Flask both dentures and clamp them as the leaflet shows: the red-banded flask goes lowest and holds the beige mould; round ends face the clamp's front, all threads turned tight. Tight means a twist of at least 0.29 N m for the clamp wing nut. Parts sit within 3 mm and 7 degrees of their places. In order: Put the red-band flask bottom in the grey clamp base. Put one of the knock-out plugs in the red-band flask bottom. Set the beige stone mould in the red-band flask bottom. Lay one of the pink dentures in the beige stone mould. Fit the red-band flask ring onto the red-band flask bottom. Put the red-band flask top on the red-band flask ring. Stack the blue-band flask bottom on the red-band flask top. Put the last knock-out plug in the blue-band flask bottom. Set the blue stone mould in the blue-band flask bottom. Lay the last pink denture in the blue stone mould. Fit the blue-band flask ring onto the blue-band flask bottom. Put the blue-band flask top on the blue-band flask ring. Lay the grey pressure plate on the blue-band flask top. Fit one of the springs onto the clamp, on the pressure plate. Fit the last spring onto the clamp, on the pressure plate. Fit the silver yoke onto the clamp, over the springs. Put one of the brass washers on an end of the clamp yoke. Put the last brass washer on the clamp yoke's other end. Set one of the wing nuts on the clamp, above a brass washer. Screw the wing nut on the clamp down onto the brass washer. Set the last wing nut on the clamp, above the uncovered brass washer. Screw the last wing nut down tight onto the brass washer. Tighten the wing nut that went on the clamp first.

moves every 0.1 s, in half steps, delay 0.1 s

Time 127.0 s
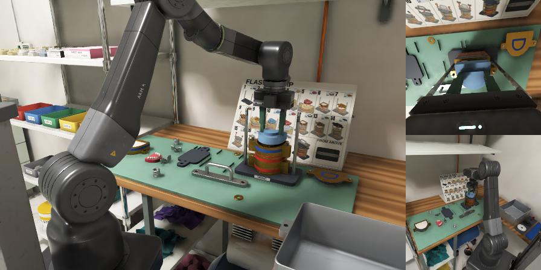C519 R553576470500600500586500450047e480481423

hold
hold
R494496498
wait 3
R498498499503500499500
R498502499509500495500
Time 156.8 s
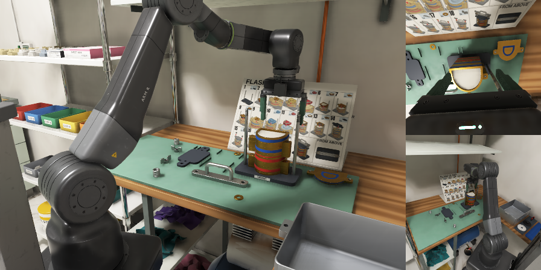C519 R562568473500600500586500450106e486486426

R600548487500502500500
R599552485
R595560480
R584566474
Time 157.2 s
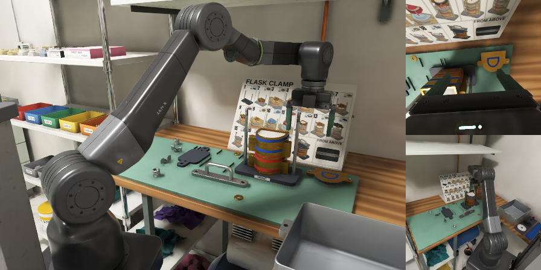C519 R584578471499600500586501449110e503500430

R563572468
R542568465
R520552473
R502532484501502498500
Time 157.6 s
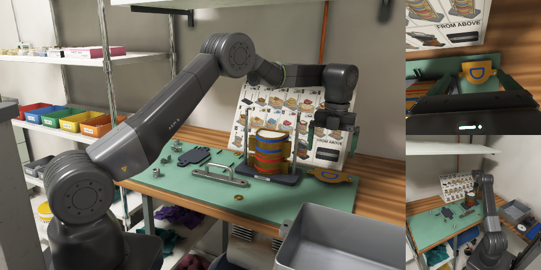C519 R599594465499600500586501449110e515514431

R496512494
R497502497
hold
hold
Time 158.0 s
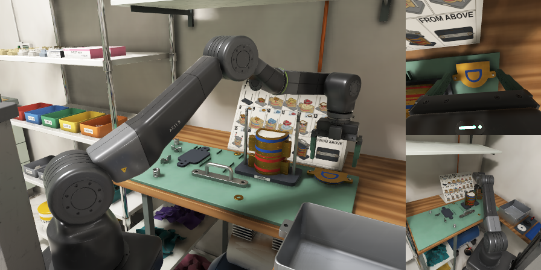C519 R599598463500600500586500448110e516515430

R496510500
R496524500500498500500
R496534498
R498538499
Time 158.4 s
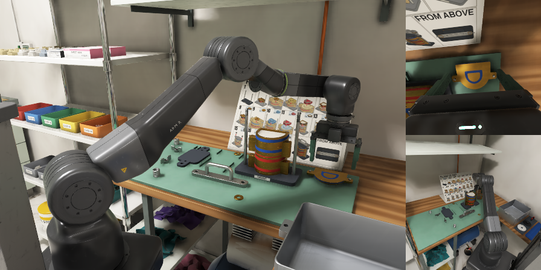C519 R599601463500600500586500449110e516516431

R496532498
R496520498
R496508498
hold
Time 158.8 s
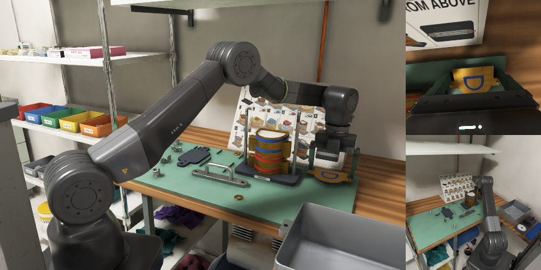C519 R599608463499600500586500449110e517518431

hold
R499498497501500498460
R499498497501500498460
R498496499500500500460
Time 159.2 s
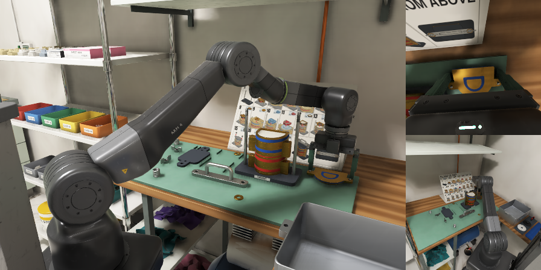C519 R599609463500600500586500449110e517518431

hold
R498498499500500500490
R498498499500500500490
R498498499500500500490
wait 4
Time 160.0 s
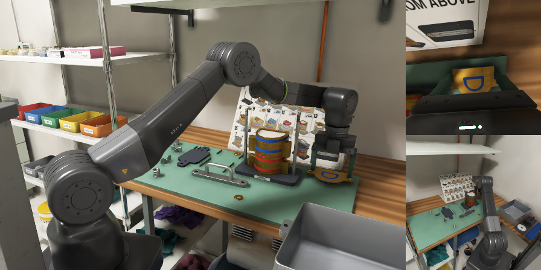C519 R599609463500600500586500449096e517519431

R497478497
R496456498
R496422498
R496396500
R495382502
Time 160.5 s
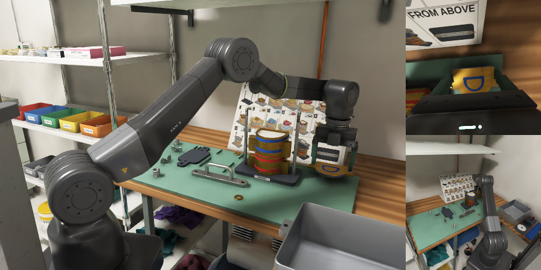C519 R599600463500600500586500449096e516515430

R491380505
R485384509
R476388516
R463404526
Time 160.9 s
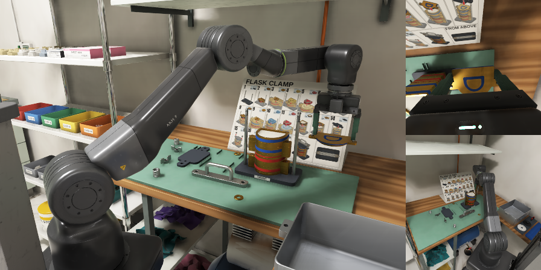C519 R598576464500600500586500449096e512509429

R449422535
R429434540
R412438535500498500500
R397450525
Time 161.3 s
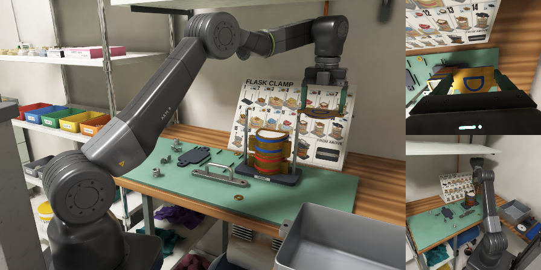C519 R587558472500600500586500449096e503501431

R390466511
R397484499
R411498490499498502500
R435520489
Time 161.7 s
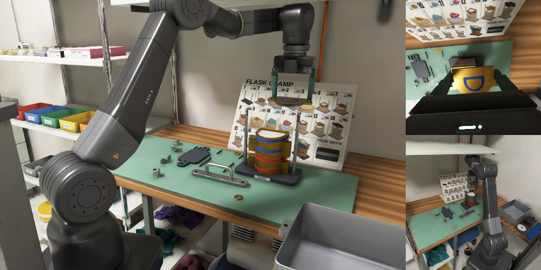C519 R565552475501600500586500450096e486486426

R456540491
R474564494
R484578496
R491566496
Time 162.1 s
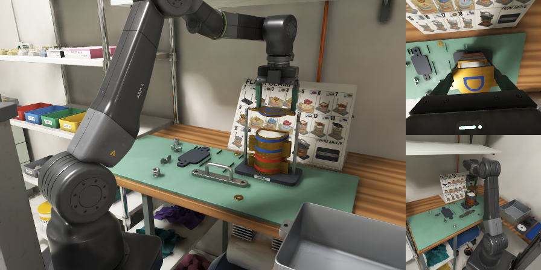C519 R555561473500600500587500450096e480481423

R495542496
R497516497
hold
R496494498
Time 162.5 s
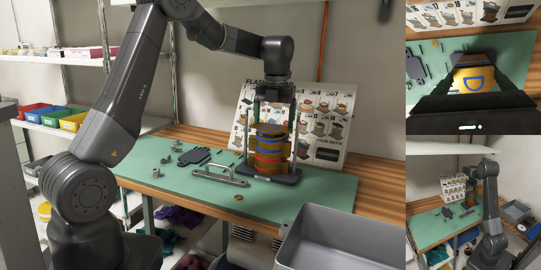C519 R554572473500600500587500450096e481483424

hold
hold
R498496499506500496500
R500498500511502494500
R498502499509502495500
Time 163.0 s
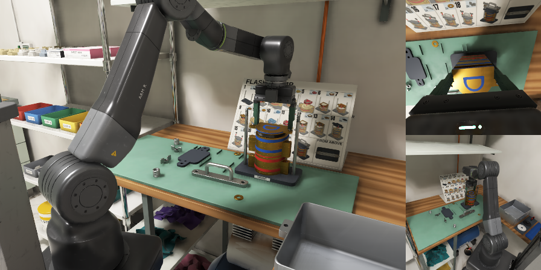C519 R554573473501600502587500451096e480482424

R498504499
R495502496
R494498493
R496498494494500504500
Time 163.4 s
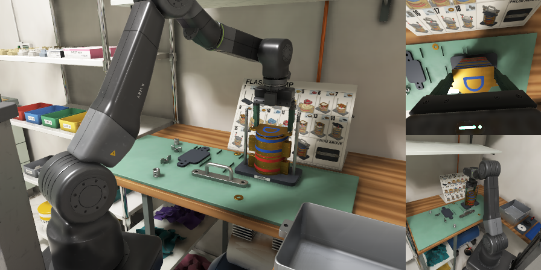C519 R554574473503600506586500450096e480481423

R497502497489500506500
R498504499491500505500
R500504500
hold
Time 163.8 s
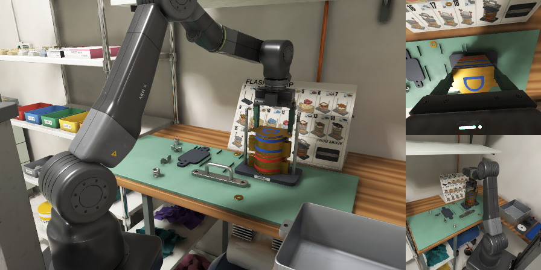C519 R554575473500600501586500450096e481483425

R498498499
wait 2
R498502499503498499510
hold
R498500499
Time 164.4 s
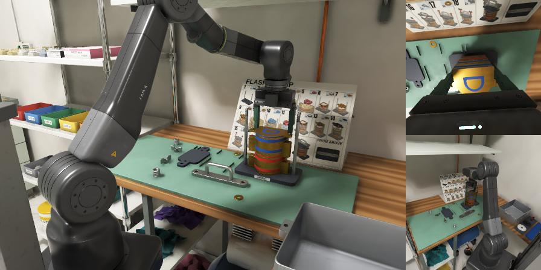C519 R554576473500600501587500450096e482483425

R498500499500500500500
hold
hold
hold
R496498498
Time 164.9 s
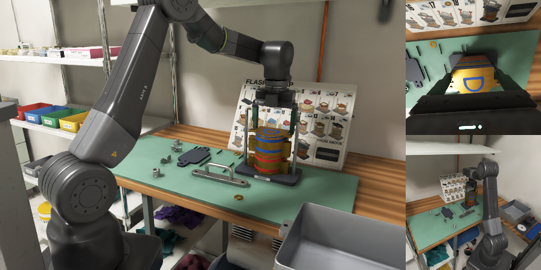C519 R554576473500600500587500450106e482483425

R496490498
R496474500
R485470509498500499486
R469478524
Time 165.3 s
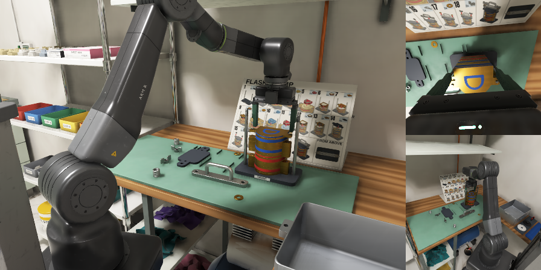C519 R554573473500600500587500450106e481483425

R445488544
R420492558
R403498562
R395502561
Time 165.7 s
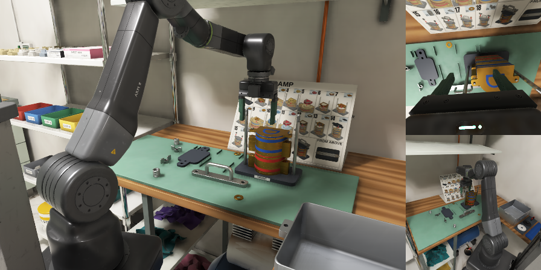C519 R540571484501600499587499450092e475481427

R389510554
R386516546
R386520542
R385526537
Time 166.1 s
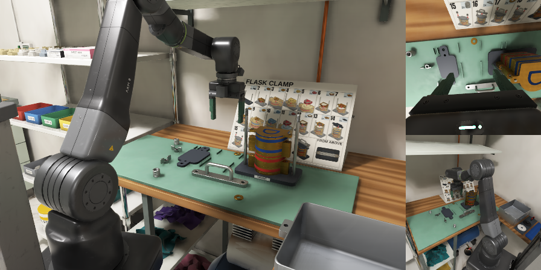C519 R516574495501600499587499450092e464478429

R393530529
R409536521501502503500
R433554516
R459580509
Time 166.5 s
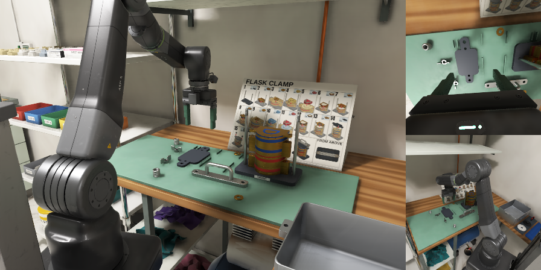C519 R495581501500600500586500449092e455477431

R477584503
R489564500
R496536498
hold
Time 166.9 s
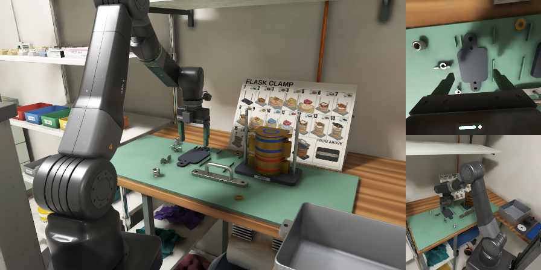C519 R490597503500600499586500449092e454481439

hold
R499498497
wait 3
R501500498
hold
hold
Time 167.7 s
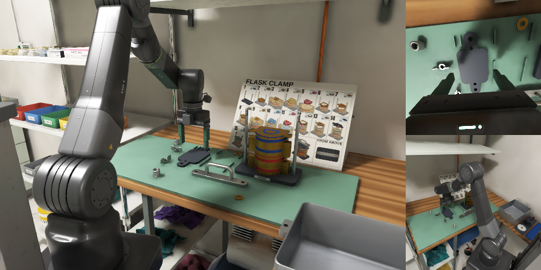C519 R490598503500600500586500449092e455482439

hold
R499512497
R499528497
R498540499501498498500
R498544499
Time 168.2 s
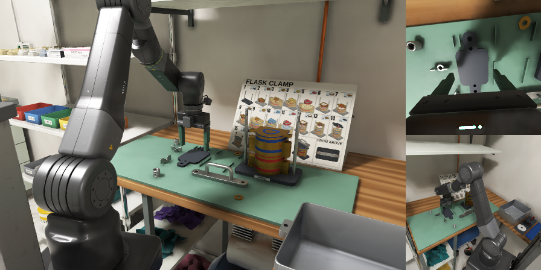C519 R491601502500600500586500449092e455483441

R499536497
R499524497
R499512497
hold
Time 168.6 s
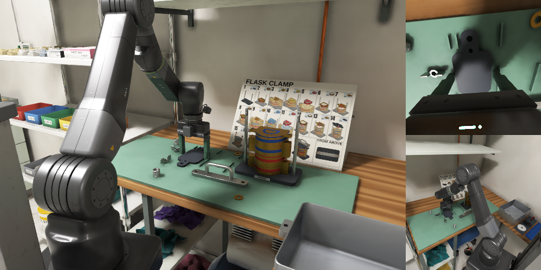C519 R491609502500600500587500450092e456486445

hold
R499498497500500500460
R499498497500500500460
R499498497500500500460
R500498500500500500460
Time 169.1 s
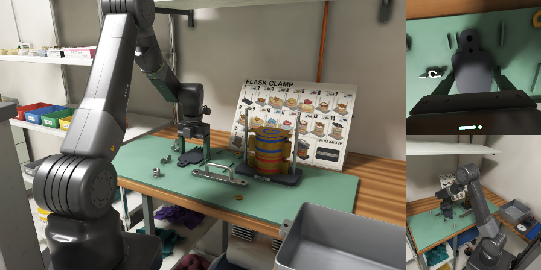C519 R490610502500600500587500450089e456486445

R500498500500500500490
R500498500500500500490
R501498498500500500490
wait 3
R498498499
hold
hold
